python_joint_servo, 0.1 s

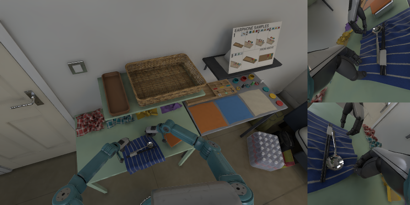R joints 57 21 -61 69 65 -48 -23, 578 -71 23, 2 3 -100, 57 82 4, 0, tips 16 45 122, 22 55 125, 5 53 123. L joints 66 37 -83 85 63 -37 4, 544 123 26, 1 -2 -100, -68 73 -2, 31, tips 15 -24 124, 22 -70 125, 4 -70 125. Torso joints 279. Base. Camera 156 110 1095, 53 -23 -81, -32 -95 6
right.servo_j([0.992, 0.372, -1.057, 1.197, 1.134, -0.845, -0.396])
right.gripper.move(0.000)
right.move_thumb(0.016, 0.045, 0.122)
right.move_index(0.022, 0.055, 0.125)
right.move_middle(0.005, 0.053, 0.123)
left.servo_j([1.151, 0.651, -1.452, 1.492, 1.093, -0.644, 0.072])
left.gripper.move(0.031)
left.move_thumb(0.015, -0.024, 0.124)
left.move_index(0.022, -0.070, 0.125)
left.move_middle(0.004, -0.070, 0.125)
torso.move(0.279)
base.move(0.000, 0.000, 0.000)

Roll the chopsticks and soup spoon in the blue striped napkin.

right.move_thumb(0.018, 0.064, 0.113)
right.move_index(0.020, 0.040, 0.119)
right.move_middle(0.005, 0.048, 0.121)
left.servo_j([1.150, 0.649, -1.454, 1.488, 1.098, -0.639, 0.059])
left.gripper.move(0.038)
left.move_thumb(0.015, -0.020, 0.124)
left.move_index(0.021, -0.073, 0.125)
left.move_middle(0.004, -0.074, 0.125)
